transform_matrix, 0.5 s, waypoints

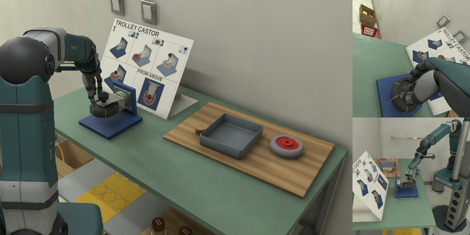R 42 568 986, 0 1 -100, -1 100 1, 38, tips 15 21 124, 21 72 125, 4 76 126. Base. Camera 357 -485 1550, -3 85 -52, 100 4 1
matrix: -1.000 -0.008 0.003 0.042 -0.008 1.000 0.007 0.568 -0.004 0.007 -1.000 0.986; gripper: 0.038; thumb: 0.015 0.021 0.124; index: 0.021 0.072 0.125; middle: 0.004 0.076 0.126
base: 0.000 0.000 0.000

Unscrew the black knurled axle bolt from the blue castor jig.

matrix: -0.999 0.037 0.002 0.069 0.037 0.999 0.000 0.579 -0.002 0.000 -1.000 0.984; gripper: 0.046; thumb: 0.015 0.017 0.124; index: 0.022 0.077 0.125; middle: 0.004 0.076 0.125
